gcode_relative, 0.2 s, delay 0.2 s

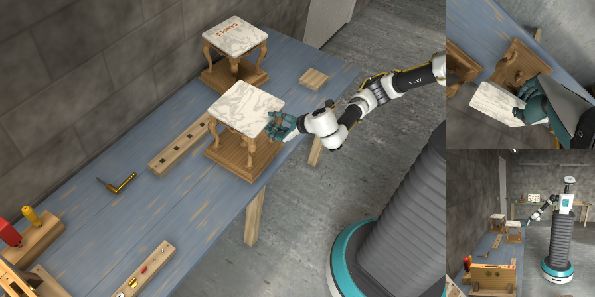R 340 -584 248, 21 -97 -9, -1 9 -100, 23, tips 15 27 124, 21 66 125, 4 65 124, -12 67 122, -27 68 109. Base. Camera 1077 6 1268, -40 -46 -79, -75 66 0

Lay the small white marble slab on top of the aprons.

G91 G1 X-4.7 Y22.8 Z0.4 A0.0 B0.0 C0.0 S29.5
M100 (thumb) -0.1 -3.2 -0.1
M100 (index) 0.0 2.5 -0.1
M100 (middle) 0.0 2.5 0.8
M100 (ring) -1.0 2.9 0.0
M100 (little) 0.2 2.7 0.0
